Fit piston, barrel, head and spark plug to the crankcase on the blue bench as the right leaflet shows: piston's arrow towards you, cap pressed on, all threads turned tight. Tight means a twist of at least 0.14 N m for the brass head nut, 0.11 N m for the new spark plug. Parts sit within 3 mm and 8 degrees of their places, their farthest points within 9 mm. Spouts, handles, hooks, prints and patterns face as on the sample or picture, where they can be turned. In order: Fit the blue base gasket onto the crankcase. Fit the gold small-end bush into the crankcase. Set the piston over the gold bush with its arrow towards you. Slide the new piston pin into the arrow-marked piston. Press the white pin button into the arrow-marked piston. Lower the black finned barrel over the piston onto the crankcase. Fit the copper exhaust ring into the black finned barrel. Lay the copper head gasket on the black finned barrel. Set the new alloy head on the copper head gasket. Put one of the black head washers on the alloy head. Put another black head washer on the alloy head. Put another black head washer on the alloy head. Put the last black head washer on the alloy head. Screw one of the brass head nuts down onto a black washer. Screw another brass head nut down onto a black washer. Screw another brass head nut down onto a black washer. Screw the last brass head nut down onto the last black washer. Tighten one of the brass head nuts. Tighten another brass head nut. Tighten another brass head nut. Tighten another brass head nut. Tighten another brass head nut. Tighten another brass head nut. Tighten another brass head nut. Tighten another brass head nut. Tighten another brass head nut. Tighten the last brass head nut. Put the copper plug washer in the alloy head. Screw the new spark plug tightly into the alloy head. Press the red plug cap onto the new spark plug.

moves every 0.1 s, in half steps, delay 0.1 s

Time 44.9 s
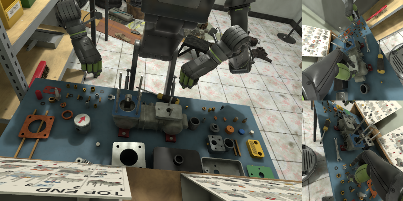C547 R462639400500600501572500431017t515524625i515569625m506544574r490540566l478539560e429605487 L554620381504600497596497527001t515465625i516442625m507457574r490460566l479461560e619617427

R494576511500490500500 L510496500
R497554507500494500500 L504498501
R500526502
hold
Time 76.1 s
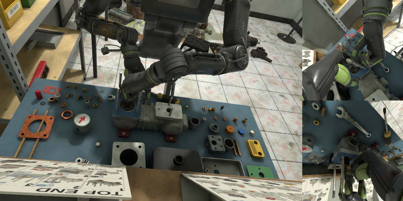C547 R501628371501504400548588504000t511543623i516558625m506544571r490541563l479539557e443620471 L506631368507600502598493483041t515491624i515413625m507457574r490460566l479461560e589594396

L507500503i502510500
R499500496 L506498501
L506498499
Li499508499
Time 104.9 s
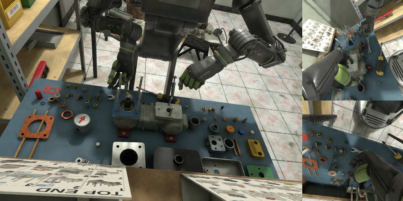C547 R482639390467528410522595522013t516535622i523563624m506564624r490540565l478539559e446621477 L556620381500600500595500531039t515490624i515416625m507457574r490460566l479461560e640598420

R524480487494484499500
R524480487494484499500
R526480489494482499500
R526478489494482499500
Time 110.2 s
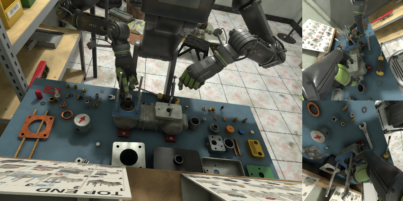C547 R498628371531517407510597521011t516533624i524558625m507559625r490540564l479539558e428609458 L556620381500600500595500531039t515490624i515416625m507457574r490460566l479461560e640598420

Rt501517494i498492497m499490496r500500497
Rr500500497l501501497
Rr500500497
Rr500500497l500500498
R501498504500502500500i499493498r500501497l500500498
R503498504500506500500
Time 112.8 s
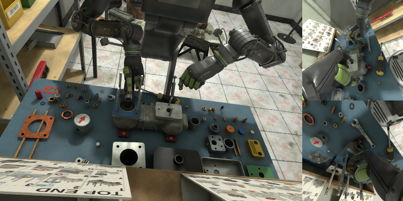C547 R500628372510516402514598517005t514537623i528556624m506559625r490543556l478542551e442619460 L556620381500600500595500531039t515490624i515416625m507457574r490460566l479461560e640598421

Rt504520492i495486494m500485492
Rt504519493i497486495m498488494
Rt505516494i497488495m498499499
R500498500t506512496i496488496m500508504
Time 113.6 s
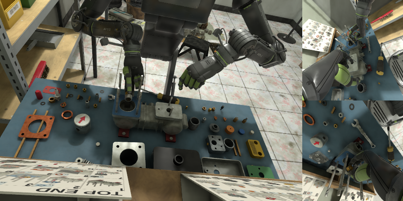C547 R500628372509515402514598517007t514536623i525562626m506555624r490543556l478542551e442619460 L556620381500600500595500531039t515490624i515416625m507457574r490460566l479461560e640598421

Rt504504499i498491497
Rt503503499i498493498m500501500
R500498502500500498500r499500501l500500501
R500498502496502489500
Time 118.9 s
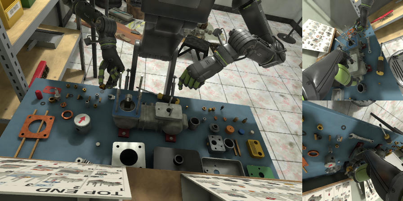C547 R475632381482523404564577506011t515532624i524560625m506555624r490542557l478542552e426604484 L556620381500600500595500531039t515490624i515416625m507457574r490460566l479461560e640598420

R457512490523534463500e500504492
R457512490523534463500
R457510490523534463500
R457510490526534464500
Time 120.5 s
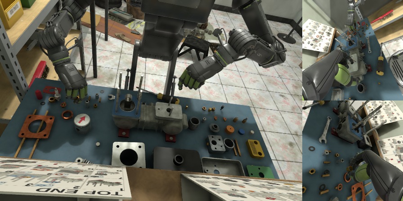C547 R452649373496598481582493443011t515532624i524560625m506555624r490542557l478542552e430611467 L556620381500600500595500531039t515490624i515416625m507457574r490460566l479461560e640598421

R502544498508510488500
R500546502502504498500
R501528504
R500508502
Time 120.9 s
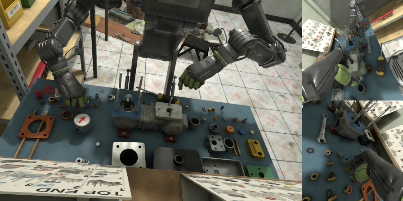C547 R452657372500599485579491439011t515532624i524560625m506555624r490542557l478542552e433613466 L556620381500600500595500531039t515490624i515416625m507457574r490460566l479461560e640598421

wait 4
R502496502
hold
hold
hold
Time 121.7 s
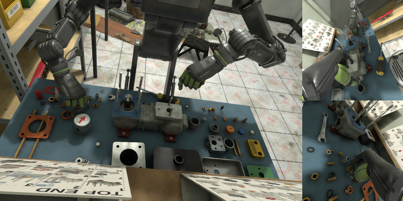C547 R452657372500599485579491439011t515532624i524560625m506555624r490542557l478542552e433613466 L556620381500600500595500531039t515490624i515416625m507457574r490460566l479461560e640598421

R500502500
R500506500
R502508500
R502508500
hold
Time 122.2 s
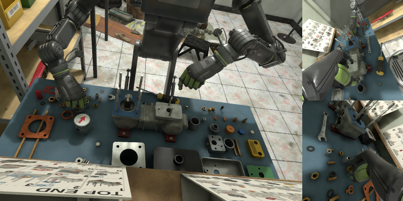C547 R452659372500599485579491439011t515532624i524560625m506555624r490542557l478542552e433614466 L556620381500600500595500531039t515490624i515416625m507457574r490460566l479461560e640598421

hold
hold
Rt501503499i500497499
Rt499500500i500499500
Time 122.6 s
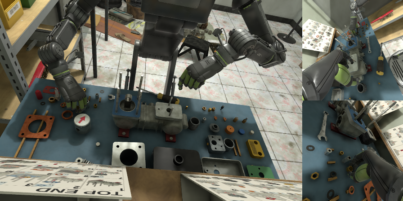C547 R452660372500599485579491439011t515532624i524560625m506555624r490542557l478542552e433614466 L556620381500600500595500531039t515490624i515416625m507457574r490460566l479461560e640598421

Rt500498500i500502500m500502500
Rt500496500i500504500m500505500
Rt501493500i500508500m500510501r500500502l500500501
Ri500506500m500509501r500500503l501498503
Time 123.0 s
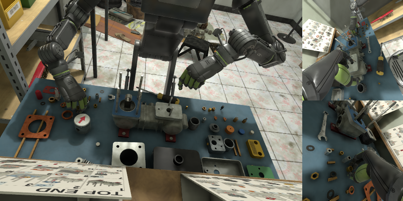C547 R452660372500599485579491439017t514529624i524563625m506559624r490542558l478542552e433614466 L556620381500600500595500531039t515490624i515416625m507457574r490460566l479461560e640598421

Rt501495500m500507501r500498506l500499502
Rl501498503
Rl501498503
R500496502507500496500r500500502l501499503
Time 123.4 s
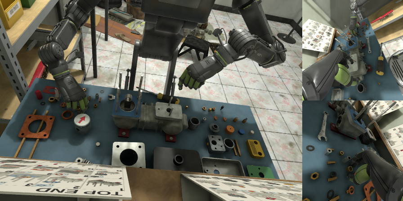C547 R452660372500599485579491439029t515524624i524568625m506568625r490540564l479539557e433614466 L556620381500600500595500531039t515490624i515416625m507457574r490460566l479461560e640598421

R503494504515500493500r500500502
R503492504515500493500t500501500l500500502
R503492504513502493500
Rt500502500l500500501
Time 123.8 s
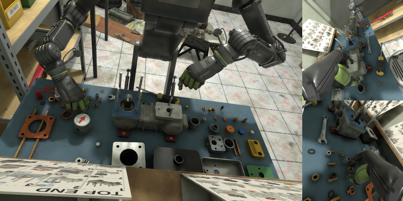C547 R453659372504600494578493438029t515524624i524568625m506568625r490540566l479539559e432613463 L556620380500600500595500531039t515490624i515416625m507457574r490460566l479461560e640598421

R500496502502500500500
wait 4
R502498502
R502500502
hold
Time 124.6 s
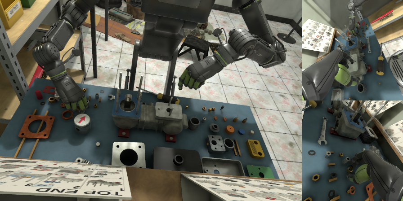C547 R453659372505600496578494438028t516525624i524568625m506568625r490540566l479539559e432613461 L556620381500600500595500531039t515490624i515416625m507457574r490460566l479461560e640598421

R502498502
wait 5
Rt499504500i500496500m500496500
hold
Rt500504500i500496500m500496500
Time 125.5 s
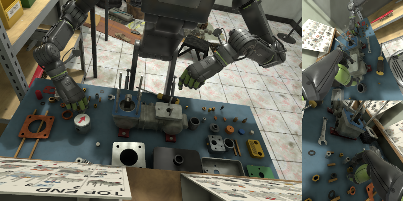C547 R453659372505600496578494438024t515527624i524566625m506566625r490540566l479539559e432613461 L556620381500600500595500531039t515490624i515416625m507457574r490460566l479461560e640598421

Rt500504500i500496500m500496500
Ri500496500m500496500
Rt500503500i500496500m500496500
Rt500504500i500495500m500496500
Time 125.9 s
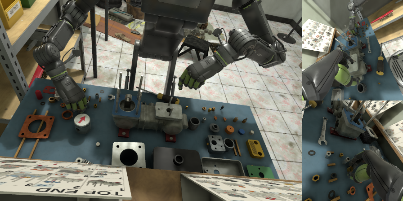C547 R453659372505600496578494438015t515531624i524561625m506561625r490540566l479539559e432613461 L556620381500600500595500531039t515490624i515416625m507457574r490460566l479461560e640598421

Rt500499500i499500500m500495500
Rt500503499i499499499m500499499
Rt501510497i499497498m500498498r500500498l500501498
Rt501512497i499495499r500500497l501500497
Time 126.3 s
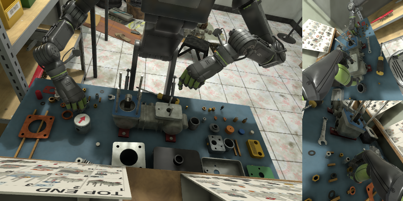C547 R453659372505600496578494438014t515531625i523560625m506558625r490540566l479539559e432613461 L556620381500600500595500531039t515490624i515416625m507457574r490460566l479461560e640598421

Rt501510497m500497499r500500497l501501497
R500494502r500500497l501501497
R500488502t500508498i499494498r500500497
R500484502m500496498r500500497l500500498
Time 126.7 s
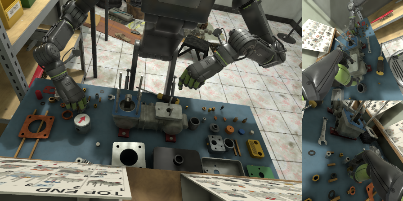C547 R453658372505600496578494438011t515534624i523561626m506559625r490540562l479540555e432612462 L556620381500600500595500531039t515490624i515416625m507457574r490460566l479461560e640598421

R500484502e502502498
R502488502r500501497l500500498
R502492500
hold
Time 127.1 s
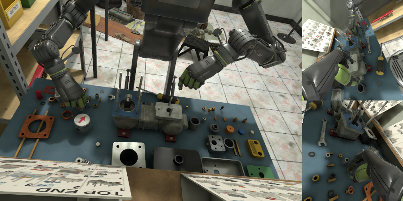C547 R453656373505600496578494438011t515533624i523560625m506559625r490541558l479540553e432612461 L556620381500600500595500531039t515490624i515416625m507457574r490460566l479461560e640598421

Rm500497499r500501498l500501499
hold
R500496502498496502500
R498494502495492507500r499501499l500501499
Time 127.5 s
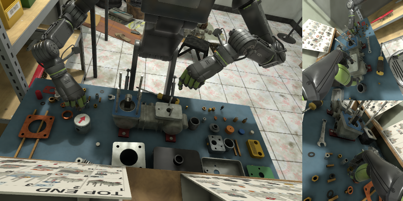C547 R453656372505600496578494438011t515533624i523560625m506559625r490542557l478541552e432612461 L556620381500600500595500531039t515490624i515416625m507457574r490460566l479461560e640598420

R494490503491486514500
R491488504484480522500
R487484505481474528500
R485482507478470533500
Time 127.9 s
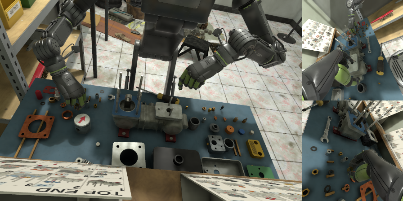C547 R451654372493599487586499448011t515533624i523560625m506559625r490543556l478542551e429610463 L556620381500600500595500531039t515490624i515416625m507457574r490460566l479461560e640598421

R483482507476468535500
R483482507476468535500
R483482507476466535500
R483482507476466535500
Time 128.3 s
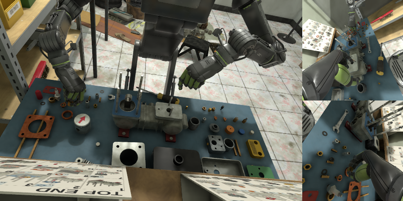C547 R447651373476592468593513466011t515533624i523560625m506559625r490543556l478542551e425606467 L556620381500600500595500531039t515490624i515416625m507457574r490460566l479461560e640598421

R483484507476468535500
R485484507476468535500e489482529
R491482508476466535500
R498482511476466535500
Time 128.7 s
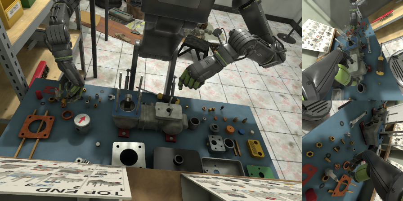C547 R442647373464575445593534486011t515533624i523560625m506559625r490543556l478542551e422602473 L556620381500600500595500531039t515490624i515416625m507457574r490460566l479461560e640598421

R504480511476468535500
R513480514476468535500
R530478517476468535500
R551476519478468533500e512506530
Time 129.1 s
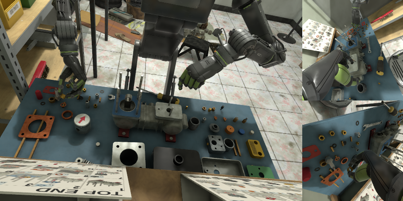C547 R443642374464553423582557500011t515533624i523560625m506559625r490543556l478542551e419597480 L556620381500600500595500531039t515490624i515416625m507457574r490460566l479461560e640598421

R569474521480472531500
R584474522481476528500
R594474522482476524500
R596474522484478523500e543540512
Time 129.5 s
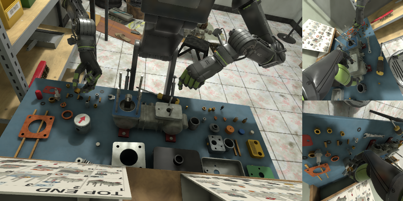C547 R459636379473529408565576505011t515533624i523560625m506559625r490543556l478542551e425602486 L556620381500600500595500531039t515490624i515416625m507457574r490460566l479461560e640598420

R593482518484478523500t501511497e552546506
R593492508484478523500t501512496i499494498m500496498e555550499
R596498503486480521500t501513496i499493498m500495498e562552492
R601496505487482519500e569550490
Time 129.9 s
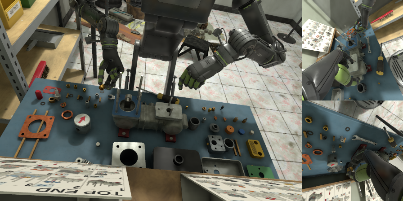C547 R478632382483515403551586505011t515533624i524560625m506559625r490543556l478542551e434610487 L556620381500600500595500531039t515490624i515416625m507457574r490460566l479461560e640598420

R592490500491484514500e564546483
R573480488492488512500t501512496e553538469
R546482473495492507500
R518490458498496502500
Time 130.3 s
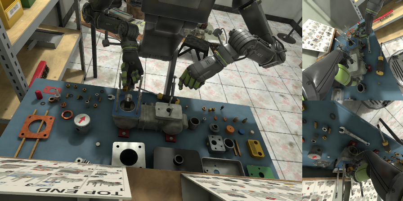C547 R497630381493506400540592503011t515534624i524560626m506559625r490543556l478542551e448620483 L556620381500600500595500531039t515490624i515416625m507457574r490460566l479461560e640598420

R501498463
R497498482
R498498498500500500500
hold
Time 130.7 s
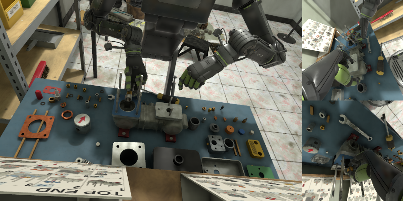C547 R500629374495505400539592503011t515534624i524560626m506559625r490543556l478542551e450623475 L556620380500600500595500531039t515490624i515416625m507457574r490460566l479461560e640598420

hold
hold
hold
R498500500
hold
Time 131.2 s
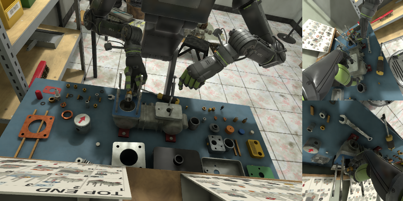C547 R500629374495505400539592503011t515534624i524560626m506559625r490543556l478542551e450623475 L556620381500600500595500531039t515490624i515416625m507457574r490460566l479461560e640598420

R498498502
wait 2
R500498500t500510497
R499498496t500509497m500496498
R499498496t500508498i499494498m500497499
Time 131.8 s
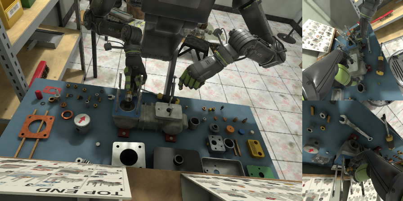C547 R500629374495505400539592503011t515534624i524560626m506559625r490543556l478542551e450623475 L556620381500600500595500531039t515490624i515416625m507457574r490460566l479461560e640598420

R500498498502498500500
Rt501508498i499495498
Rt501508498
R498498500
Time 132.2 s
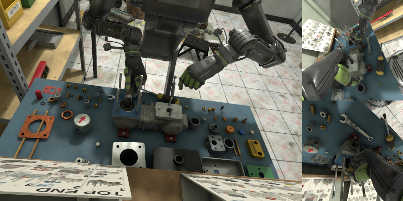C547 R500629373496506400539592504011t514533624i524559625m506559625r490543556l478542551e450623474 L556620381500600500595500531039t515490624i515416625m507457574r490460566l479461560e640598420

Rt501507498
Ri499496499m500498499
R500498500
hold
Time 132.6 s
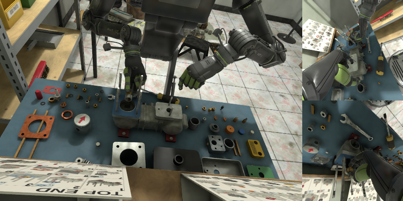C547 R499629373496506400539592504012t515533624i524560625m506559625r490543556l478542551e449623474 L556620381500600500595500531039t515490624i515416625m507457574r490460566l479461560e640598420

R502498498
hold
R499498496
hold
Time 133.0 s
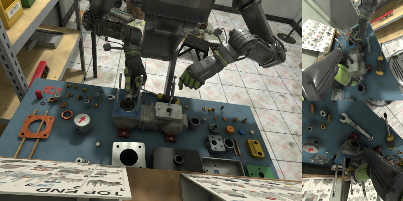C547 R500629372496506400539592504011t515533624i524560625m506559625r490543556l478542551e450623473 L556620381500600500595500531039t515490624i515416625m507457574r490460566l479461560e640598420

R499498496
hold
hold
R498500500498498500500t502508498i499495498m499497499
R498500500498494500500t502509497i499494498
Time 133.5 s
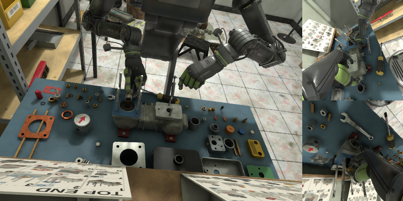C547 R500629372496506400539592504011t515533624i524560625m506559625r490543556l478542551e449623473 L556620381500600500595500531039t515490624i515416625m507457574r490460566l479461560e640598421

R498500500498492500500
R498498500498492500500
R498498500498494500500
hold
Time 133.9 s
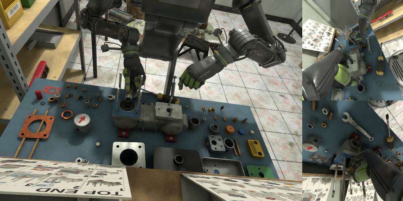C547 R500629372501505400538592505011t515533624i524559625m505559625r490543556l478542551e446621473 L556620381500600500595500531039t515490624i515416625m507457574r490460566l479461560e640598421

R500500498
hold
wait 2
R500498500500502500500t501506499i499496499m501499500
R500498502500506500500t501505499i499497499
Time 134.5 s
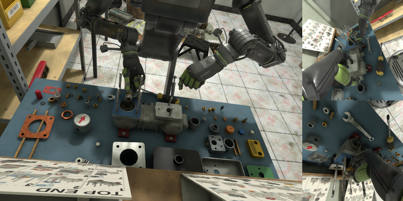C547 R499629372502504400538592505011t515533624i524559625m505559625r490543556l478542551e445621473 L556620381500600500595500531039t515490624i515416625m507457574r490460566l479461560e640598420

R502498502502508500500t501504499r500500501l501500501
R502498502502508500500t501504499
R502498502500508500500t501503499r500500502l501499502e528512507
R503498504500506500500i500497499r500499502
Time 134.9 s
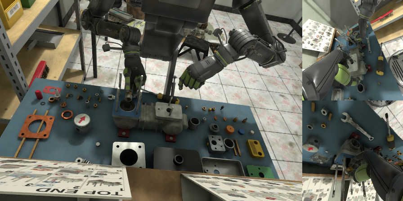C547 R500629372496505400539592503012t515533624i524560625m506559625r490543557l478542552e450623474 L556620381500600500595500531039t515490624i515416625m507457574r490460566l479461560e640598420

Rm500499499
Rl500500501
Rr500500501
hold
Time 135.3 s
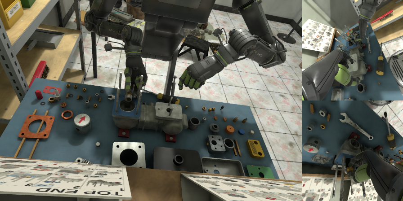C547 R500629373494505400539592503012t515532624i525560625m506559625r490542559l478541554e451624474 L556620381500600500595500531039t515490624i515416625m507457574r490460566l479461560e640598420

hold
Rt501507499i499496499m500498500
Rt501509498m500497499r500500499l501500499
R499500504498498500500i498495499r500501498l500500498
R499500504498496500500i498494498m500496499
R497500505496488499500r500501498l500501498
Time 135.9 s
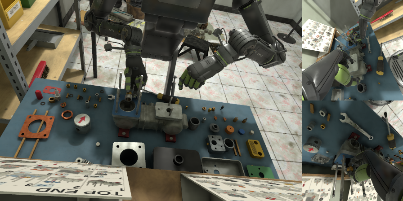C547 R500629373495505400539592502011t515533624i524560626m506559625r490542558l478541552e450623475 L556620381500600500595500531039t515490624i515416625m507457574r490460566l479461560e640598420

R497500505492484500500i499493498
R496500503494488499500
hold
R500498500
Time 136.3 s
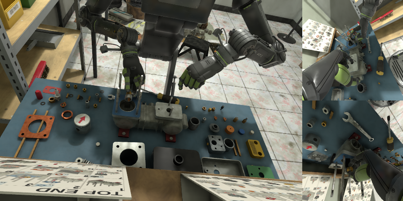C547 R500629373504501400539592502011t515533624i524559626m506558625r490543556l478542551e444620476 L556620381500600500595500531039t515490624i515416625m507457574r490460566l479461560e640598420

hold
R500498500
hold
hold
hold
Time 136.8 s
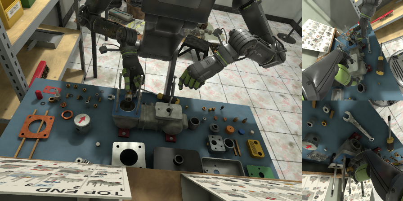C547 R500629373504501400539592502011t515533624i524559626m506558625r490543556l478542551e444620475 L556620381500600500595500531039t515490624i515416625m507457574r490460566l479461560e640598420

R500498500500498500500
hold
R500498498
R500498500
hold
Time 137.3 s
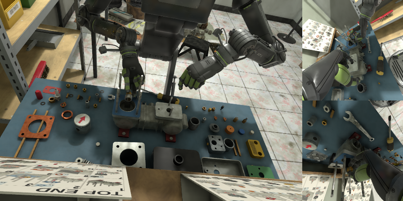C547 R500629372505501400539592503011t515533624i524559626m506558625r490543556l478542551e443620475 L556620381500600500595500531039t515490624i515416625m507457574r490460566l479461560e640598420

hold
R500498500
hold
R500498498
hold
R500498498
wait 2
R500498498499500496500
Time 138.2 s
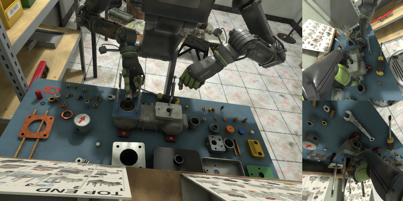C547 R500629372505501400539592503011t515533624i524559626m506558625r490543556l478542551e443620474 L556620381500600500595500531039t515490624i515416625m507457574r490460566l479461560e640598420

R500498500500500492500
R498498500500500490500
R498498498500500488500
R500498498499500486500
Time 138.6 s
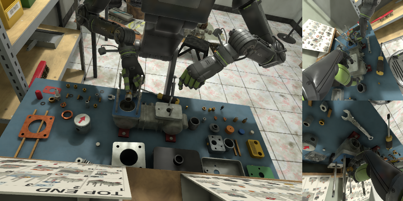C547 R500629372505501400546589503011t515533624i524559626m506558625r490543556l478542551e442619475 L556620381500600500595500531039t515490624i515416625m507457574r490460566l479461560e640598420

R500498500499500486500
R500498500500500488500
R498498498498500490500
hold
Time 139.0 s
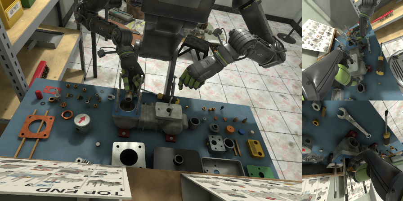C547 R500629372505500400554584503011t515533624i524559626m506558625r490543556l478542551e440617476 L556620381500600500595500531039t515490624i515416625m507457574r490460566l479461560e640598420

R500498500
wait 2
R500498500500500502500
R500500498501500504500
R499500496501500504500
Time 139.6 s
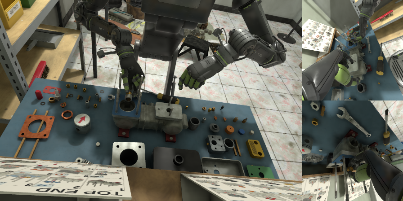C547 R500629372505500400553585503011t515533624i524559626m506558625r490543556l478542551e440618476 L556620381500600500595500531039t515490624i515416625m507457574r490460566l479461560e640598420

R499498496501500504500
hold
hold
R500498498498500502500t502511497m499496498r500500499
